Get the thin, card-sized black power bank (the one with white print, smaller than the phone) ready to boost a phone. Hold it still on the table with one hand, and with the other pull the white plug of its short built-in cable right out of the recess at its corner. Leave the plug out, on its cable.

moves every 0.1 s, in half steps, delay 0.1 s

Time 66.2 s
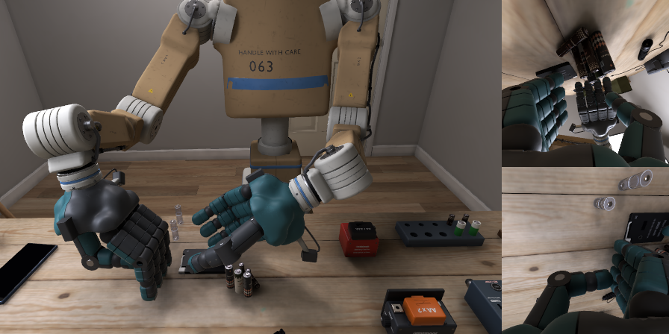C528 R438605350517597485598482498010t500530644i543565685m514565685r486565685l457565685e426564440 L478596356414551493491471405079t500554680i543449683m514449683r486449683l457449683e559572440

Ri500505501m500505501r500505501l500505501 Li500488501
Ri500505500m500505500r500505500l500505500
Ri500506500m500506500r500506500l500506500
Ri500506500m500506500r500506500l500506500
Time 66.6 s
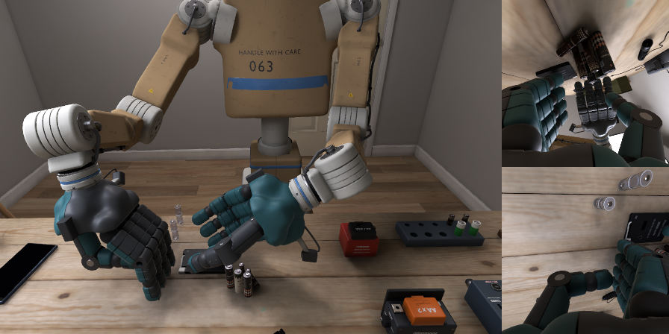C528 R438605350517597485598482498016t500530644i543571686m514571686r486571686l457571686e426564440 L478596356414551493491471405079t500554680i543449683m514449683r486449683l457449683e559572440

Ri500505500m500505500r500505500l500505500
Ri500505500m500505500r500505500l500505500
R502504501501500498500i500505500m500505500r500505500l500505500
R502510501502498497500i500505500m500505500r500505500l500505500
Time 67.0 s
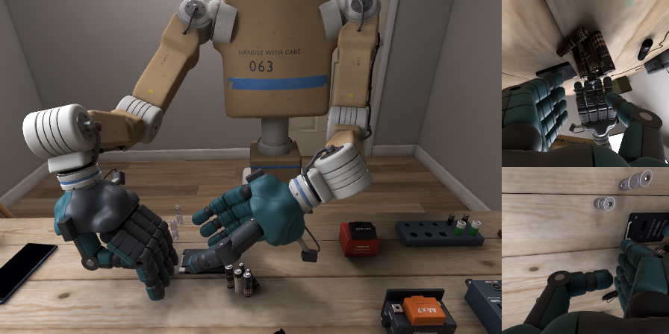C528 R438606350518597486598482498023t500530644i543579686m514579686r486579686l457579686e426564439 L478596356414551493491471405079t500554680i543449683m514449683r486449683l457449683e559572440

R502512501501498496500i500505499m500505499r500505499l500505499
R502510501501500496500i500506499m500506499r500506499l500506499
R500512500502500497500i500506499m500506499r500506499l500506499
R500510500502500497500
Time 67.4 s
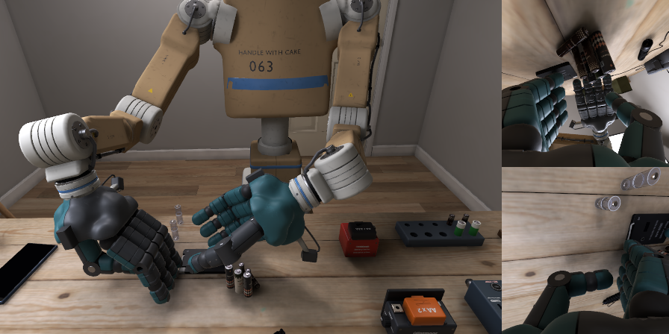C528 R438609349521597487598479499030t500530644i543585685m514585685r486585685l457585685e426563439 L478596356414551493491471405079t500554680i543449683m514449683r486449683l457449683e559572440

Ri500505499m500505499r500505499l500505499
Ri500505499m500505499r500505499l500505499
Ri500505499m500505499r500505499l500505499
Ri500504499m500504499r500504499l500504499
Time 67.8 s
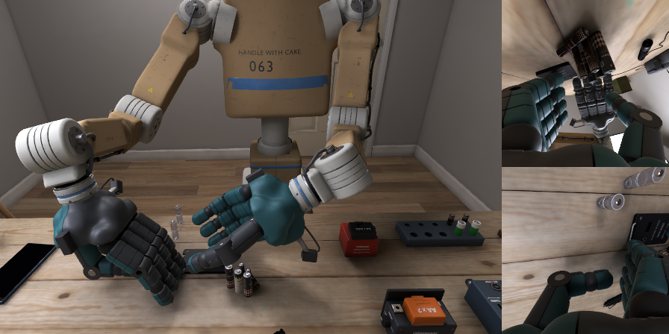C528 R438610349522597488598478498035t500530644i543590684m514590684r486590684l457590684e426563439 L478596356414551493491471405079t500554680i543449683m514449683r486449683l457449683e559572440

R503498502 Li500488502
hold
hold
hold
R502500501
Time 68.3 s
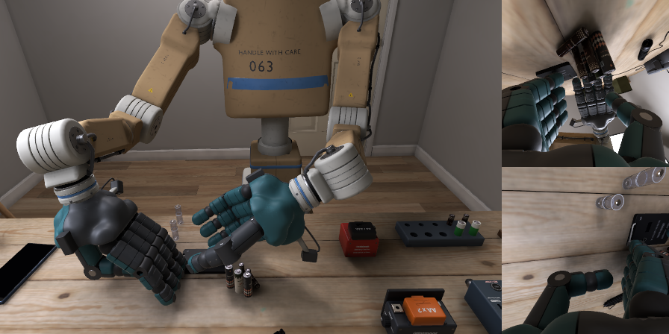C528 R439610349522597488598478498038t500530644i543593684m514593684r486593684l457593684e426563439 L478596356414551493491471405079t500554680i543449684m514449684r486449684l457449684e559572440

R502506501
R501510503
R501510503
R501512503
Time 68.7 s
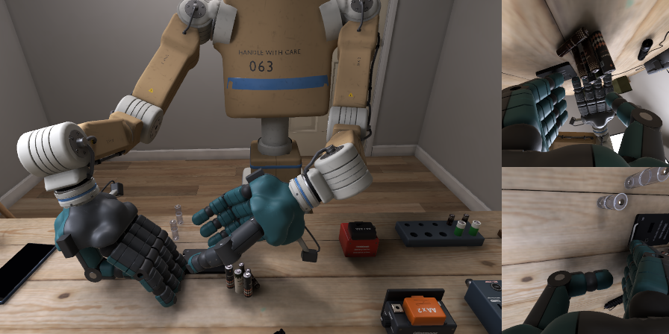C528 R438611349522597488597477499038t500530644i543594683m514594683r486594683l457594683e426563439 L478596356414551493491471405079t500554680i543449684m514449684r486449684l457449684e559572440

hold
R501510503i500498501m500498501r500498501l500498501
Ri500497502m500497502r500497502l500497502
R498508503i500496502m500496502r500496502l500496502
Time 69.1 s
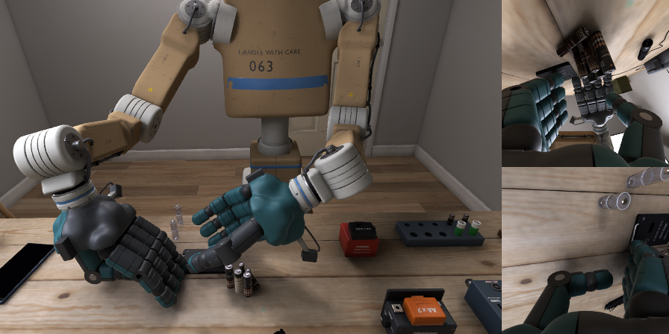C528 R438612349524596489597476499039t500530644i543595683m514595683r486595683l457595683e426563439 L478596356414551493491471405079t500554680i543449684m514449684r486449684l457449684e559572440

R498510503i500495502m500495502r500495502l500495502
R498512503i500494502m500494502r500494502l500494502
R495510504i500494502m500494502r500494502l500494502
R492512504
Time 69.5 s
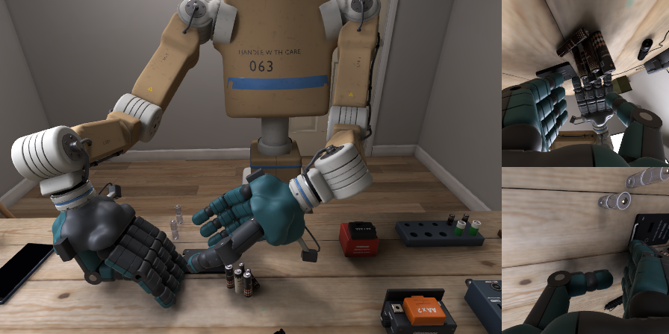C528 R438612349525596489597474499037t500530644i543593684m514593684r486593684l457593684e426562439 L478596356414551492491470405079t500554680i543449684m514449684r486449684l457449684e559572440

R491512503i500495501m500495501r500495501l500495501
Ri500496501m500496501r500496501l500496501
R491510503i500496501m500496501r500496501l500496501
R489510505
Rm500496502r500496502l500496502 Li500488501
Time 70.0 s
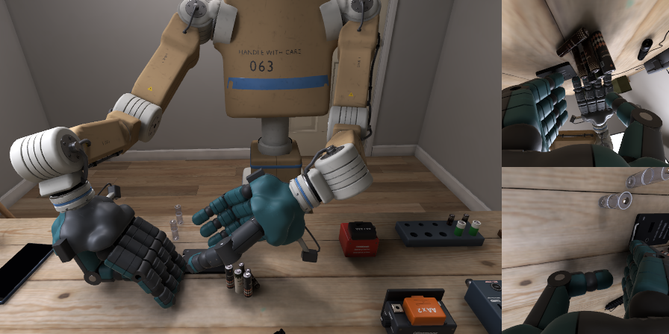C528 R438612349526596489597474498038t500530644i543594683m514594683r486594683l457594683e426562439 L478596356414551492491471405079t500554680i543449684m514449684r486449684l457449684e559572440

R491510503i500495503m500495503r500495503l500495503
Ri500494503m500494503r500494503l500494503
Ri500493504m500493504r500493504l500493504
Ri500491504m500491504r500491504l500491504
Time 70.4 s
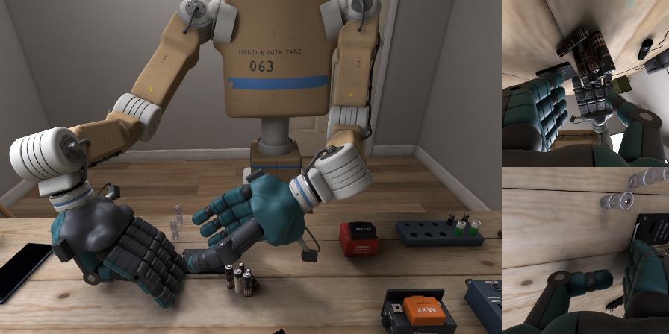C528 R438612349526596489597474498039t500530644i543595683m514594683r486594683l457594683e425562439 L478596356414551492491470405079t500554680i543449684m514449684r486449684l457449684e559572440

R488512504i500490504m500490504r500490504l500490504
Ri500491503m500491503r500491503l500491503
R485512504i500495501m500495501r500495501l500495501
Ri500499500m500499500r500499500l500499500
Ri500500499m500500499r500500499l500500499
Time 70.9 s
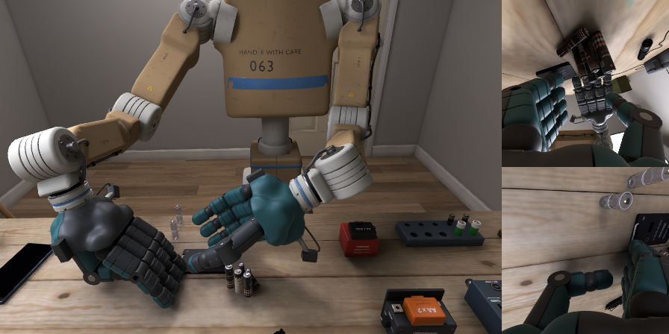C528 R438612349526596489596473498038t500530644i543593684m514593684r486593684l457593684e425562439 L478596356414551492491470405079t500554680i543449684m514449684r486449684l457449684e559572440

hold
Ri500496501m500496501r500496501l500496501
Ri500491503m500492503r500492503l500492503
R491508503i500487505m500487505r500487505l500487505
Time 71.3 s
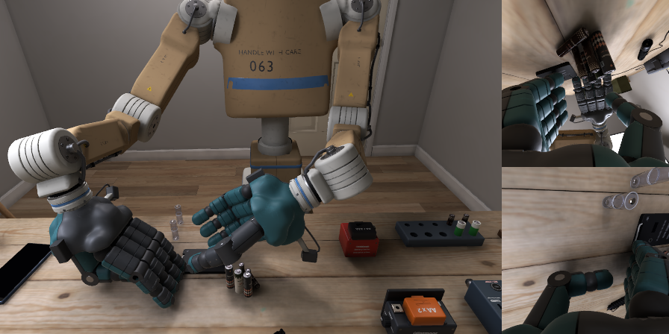C528 R437613349525596489597475498042t500530644i543598681m514598681r486598681l457598681e425562439 L478596356414551493491471405079t500554680i543449684m514449684r486449684l457449684e559572440

R488510504
R485512504i500489505m500489505r500489505l500489505
R481514504
Ri500492504m500492504r500492504l500492504
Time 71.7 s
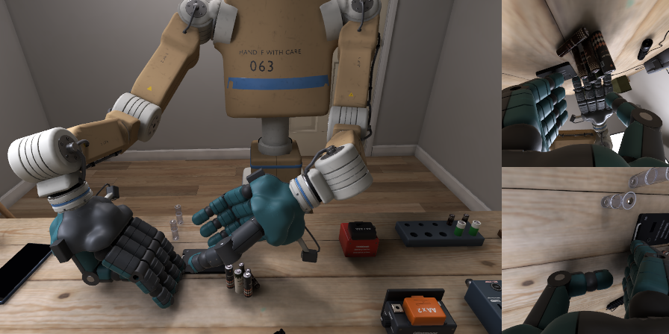C528 R437612349526596489596474498039t500530644i543594683m514594683r486594683l457594683e425562439 L478596356414551492491470405079t500554680i543449684m514449684r486449684l457449684e559572440

Ri500491504m500491504r500491504l500491504
Ri500490504m500490504r500490504l500490504 L501522503
Ri500488504m500488504r500488504l500488504
Ri500488504m500488504r500488504l500488504
Rm500489504r500489504l500489504
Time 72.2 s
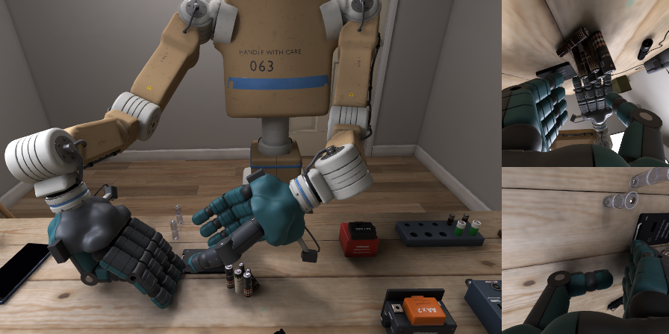C528 R437612349527596489596473498038t500530644i543593684m514593684r486593684l457593684e425562439 L478596356414551492491470405079t500554680i543449684m514449684r486449684l457449684e559572440

R482516505m500490503r500490503l500490503
R481516504i500491503m500491503r500491503l500491503
R482516505i500492502m500493502r500493502l500493502
Ri500497501m500497501r500497501l500497501
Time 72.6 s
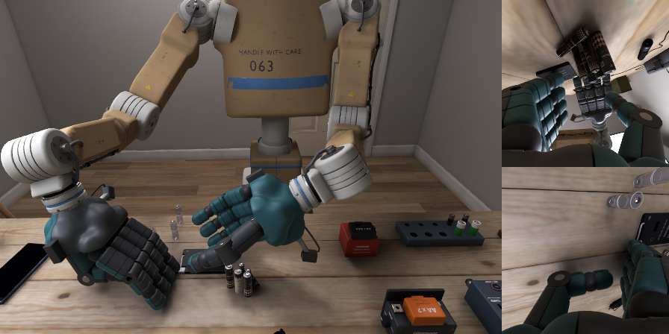C528 R435613349527596489596473498035t500530644i543590685m514590685r486590685l457590685e424561439 L477596356414551493491471405079t500554680i543449684m514449684r486449684l457449684e559572440

R492514504i500499500m500499500r500499500l500499500
Ri500501499m500501499r500501499l500501499
Ri500502499m500502499r500502499l500502499
Ri500501500m500501500r500501500l500501500
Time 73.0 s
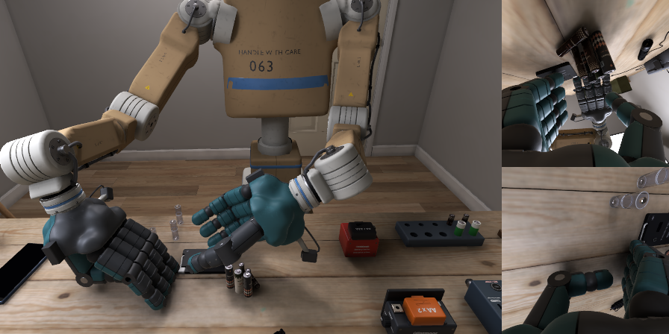C528 R434613349526596489596474498039t500530644i543594683m514594683r486594683l457594683e424561439 L477596356414551493491471405079t500554680i543449684m514449684r486449684l457449684e559572440

Ri500498502m500499502r500499502l500499502
R502494504i500495503m500495503r500495503l500495503
R504472505i500492504m500492504r500492504l500492504
R513454502496500509500i500490504m500491504r500491504l500491504
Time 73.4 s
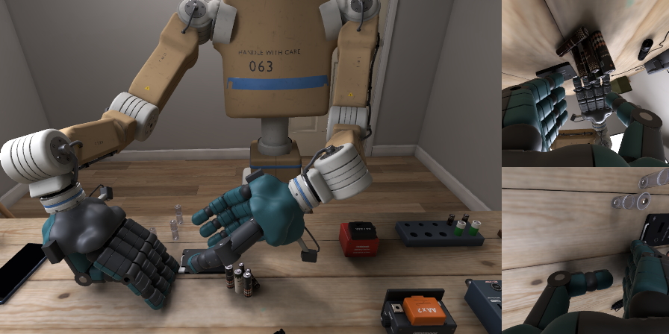C528 R434612350524596489597475498039t500530644i543594684m514594684r486594684l457594684e424562439 L477596356414551493491471405079t500554680i543449684m514449684r486449684l457449684e559572440

R530442499495498511500i500497501m500497501r500497501l500497501 L501520506
R544448496496498509500i500502498m500502498r500502498l500502498
R545460495i500505497m500505497r500505497l500505497
R531476497 L502520504
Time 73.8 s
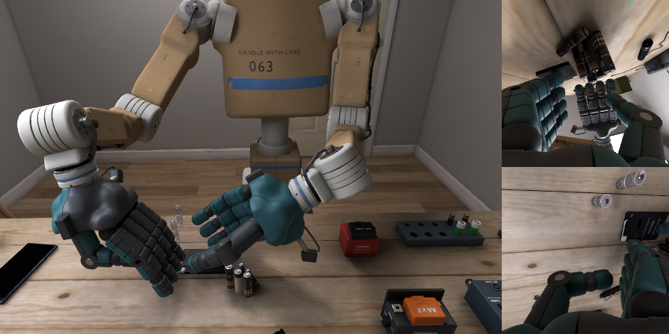C528 R440602349518597486598481499034t500530644i543590685m514590685r486590685l457590685e426562438 L477596356414551493491471405079t500554680i543449684m514449684r486449684l457449684e559572440

R514488500
hold
hold
Ri500502498m500502498r500502498l500502498
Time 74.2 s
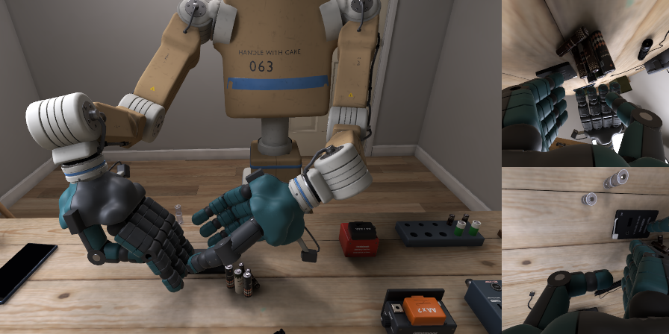C528 R443600348518597486598482499038t500530644i543593683m514593683r486593683l457593683e428562437 L477596356414551493491471405079t500554680i543449684m514449684r486449684l457449684e559572440

Ri500493502m500493502r500493502l500493502 Li500489501
Ri500490503m500490503r500490503l500490503
Ri500488503m500488503r500488503l500488503
Ri500491502m500491502r500491502l500491502
Ri500493501m500493501r500493501l500493501
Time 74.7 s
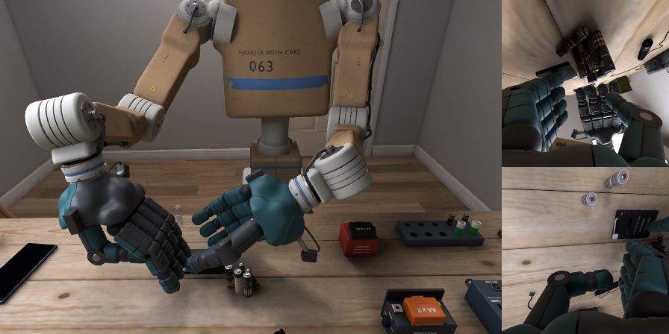C528 R443600348518597486598481500030t500530644i543585685m514585685r486585685l457585685e428562437 L477596356414551493491471405079t500554680i543449684m514449684r486449684l457449684e559572440

Ri500493501m500493501r500493501l500493501
Ri500493501m500493501r500493501l500493501
Ri500494500m500494500r500494500l500494500
Ri500494500m500494500r500494500l500494500
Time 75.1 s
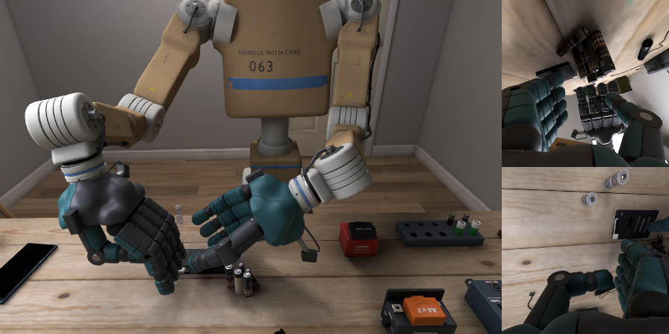C528 R443600348518597486598481500021t500530644i543576687m514576687r486576687l457576687e428562437 L477596356414551493491471405079t500554680i543449684m514449684r486449684l457449684e559572440

Ri500495500m500495500r500495500l500495500
Ri500494500m500494500r500494500l500494500
R503498502i500494500m500494500r500494500l500494500
R506502502i500494499m500494499r500494499l500494499
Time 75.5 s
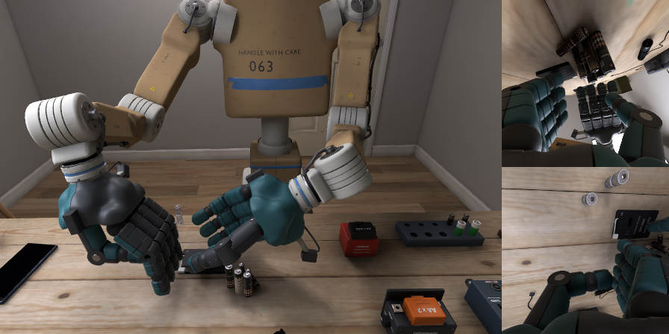C528 R443600348518597486598481499015t500530644i543570687m514570687r486570687l457570687e428562437 L477596356414551493491471405079t500554680i543449684m514449684r486449684l457449684e559572440

R511508502i500495499m500495499r500495499l500495499
R513514502501502498500i500495499m500495499r500495499l500495499
R515518503501502496500i500494499m500494499r500494499l500494499
R513520502501500496500i500494499m500494499r500494499l500494499
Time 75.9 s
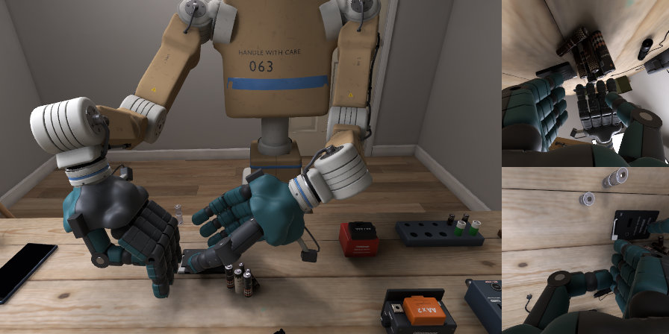C528 R444603348519597486598481499008t500530644i543563686m514563686r486563686l457563686e430563437 L477596356414551493491471405079t500554680i543449684m514449684r486449684l457449684e559572440

R509518501i500494499m500494499r500494499l500494499
R506512502501500498500i500494499m500494499r500494499l500494499
R502506504i500494499m500494499r500494499l500494499
Ri500496499m500496499r500496499l500496499
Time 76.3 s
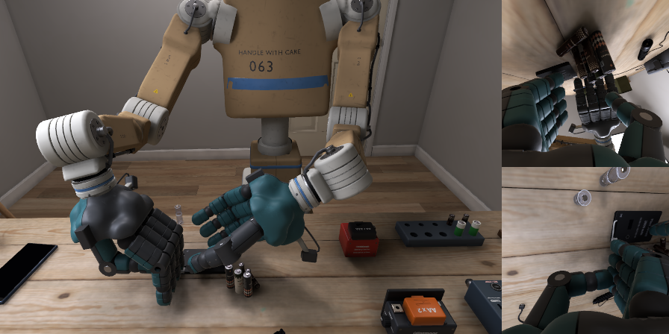C528 R446607348521597487598479499001t500530644i543556685m514556685r486556685l457556685e431564438 L477596356414551493491471405079t500554680i543449683m514449683r486449683l457449683e559572440

R502498501
hold
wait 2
R501500503
R501502503
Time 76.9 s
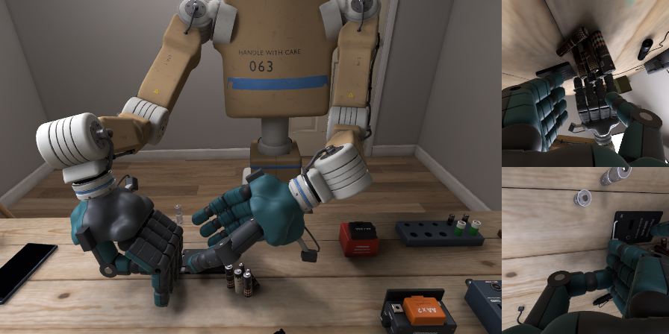C528 R446608348521597487598478499000t500530644i543552684m514552684r486552684l457552684e431564438 L477596356414551493491471405079t500554680i543449683m514449683r486449683l457449683e559572440

R501502503
R502504501
R506504502500500500500
R511502502i500500499m500500499r500500499l500500499
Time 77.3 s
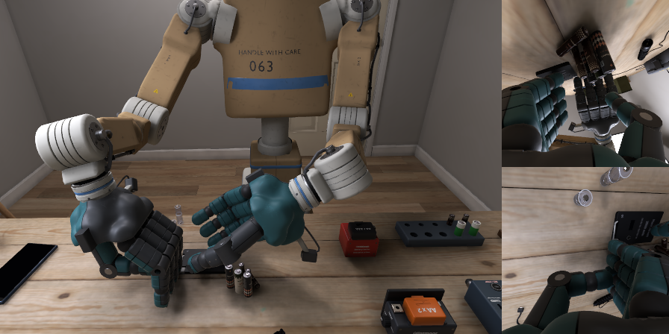C528 R446608348522597488597478499000t500530644i543552684m514552684r486552684l457552684e431564437 L477596356414551492491470405079t500554680i543449683m514449683r486449683l457449683e559572440

R513502502
R513502502
R513502502i500501500m500501500r500501500l500501500
R512502501i500502501m500502501r500502501l500502501
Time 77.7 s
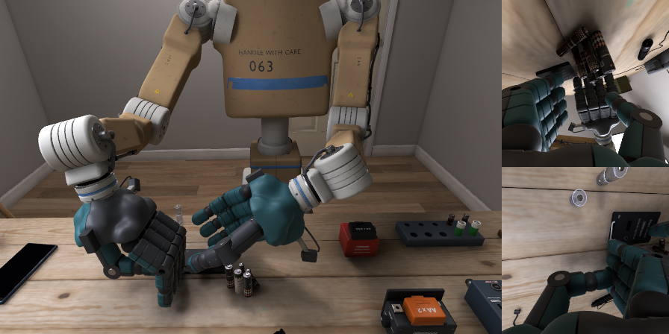C528 R448608349522597488597477499000t500530644i543552683m514552683r486552683l457552683e432564437 L477596356414551493491471405079t500554680i543449683m514449683r486449683l457449683e559572440

R509500501i500502502m500502502r500502502l500502502
Ri500501502m500501502r500501502l500501502
R506502502
Ri500502501m500502501r500502501l500502501
Ri500503500m500503500r500503500l500503500
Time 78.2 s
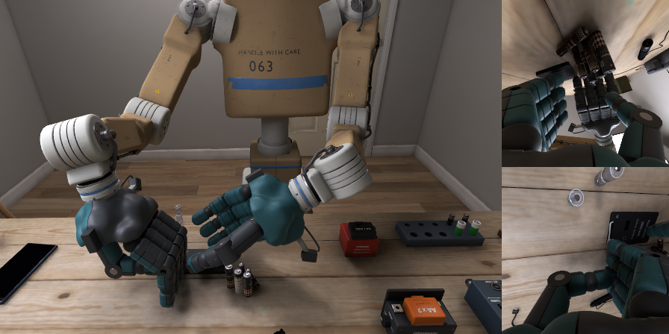C528 R449608348522597488597477499000t500530644i543552685m514552685r486552685l457552685e432564437 L477596356414551493491471405079t500554680i543449683m514449683r486449683l457449683e559572440

R506510502i500503499m500503499r500503499l500503499
R508514503i500503498m500503498r500503498l500503498
R508514503i500503497m500503497r500503497l500503497
R508514503
R508514503
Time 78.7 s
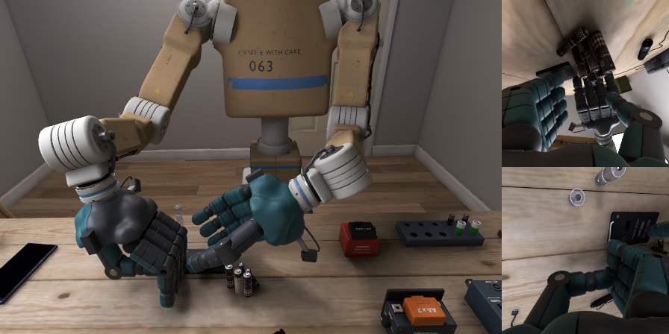C528 R449609348523597489597477499000t500530644i543553682m514553682r486553682l457553682e432564437 L477596356414551493491470405079t500554680i543449683m514449683r486449683l457449683e559572440

R508514503i500502501m500502501r500502501l500502501
R508516503i500497503m500497503r500497503l500497503
R505518503i500494503m500494503r500494503l500494503
Ri500494503m500494503r500494503l500494503
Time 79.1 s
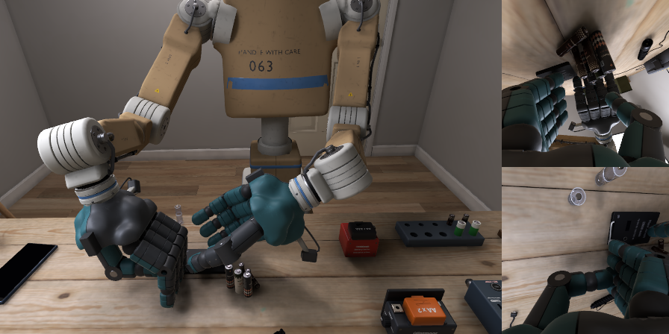C528 R449609348524596489597476499000t500530644i543552683m514552683r486552683l457552683e432563436 L477596356414551492491470405079t500554680i543449683m514449683r486449683l457449683e559572440

R499522504i500495503m500495503r500495503l500495503
R495522504i500498502m500498502r500498502l500498502
R492522504i500501501m500501501r500501501l500501501
R492522504i500503499m500504499r500504499l500504499
